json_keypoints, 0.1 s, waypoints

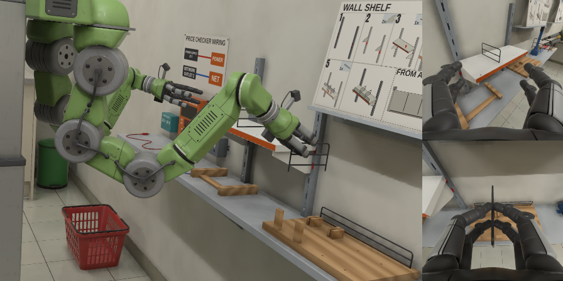R 575 -377 274, 83 -8 -55, -10 -100 0, 0, tips 19 -7 146, 18 8 146, -18 8 146, -18 -8 146. L 574 197 310, 65 -75 -16, -76 -65 0, 110, tips 18 63 147, 18 -62 147, -18 -63 147, -18 63 147. Base. Camera -355 -1300 523, 55 81 -20, 83 -54 11
{"right": {"points": [475.9, -367.8, 340.0, 576.4, -367.5, 273.7, 574.4, -387.4, 273.7], "thumb": [18.8, -7.2, 146.4], "index": [18.4, 7.9, 146.3], "middle": [-18.4, 8.1, 146.2], "ring": [-18.4, -7.6, 146.2]}, "left": {"points": [496.8, 287.1, 328.6, 525.2, 155.0, 309.6, 623.3, 239.9, 309.4], "thumb": [18.3, 63.2, 146.7], "index": [18.4, -62.5, 146.8], "middle": [-18.4, -62.7, 147.0], "ring": [-18.4, 63.3, 146.9]}, "base": [0.0, 0.0, 0.000]}

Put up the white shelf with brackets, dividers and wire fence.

{"right": {"points": [483.6, -277.6, 389.0, 583.7, -276.9, 322.1, 581.9, -296.8, 322.2], "thumb": [18.7, -1.8, 143.9], "index": [18.4, -0.6, 142.9], "middle": [-18.4, -1.0, 142.6], "ring": [-18.4, -0.7, 143.2]}, "left": {"points": [496.9, 287.1, 328.5, 524.8, 154.7, 309.6, 623.6, 239.9, 309.5], "thumb": [18.3, 63.4, 146.7], "index": [18.4, -62.8, 146.7], "middle": [-18.4, -63.0, 147.0], "ring": [-18.4, 63.5, 146.9]}, "base": [0.2, -0.5, 0.000]}
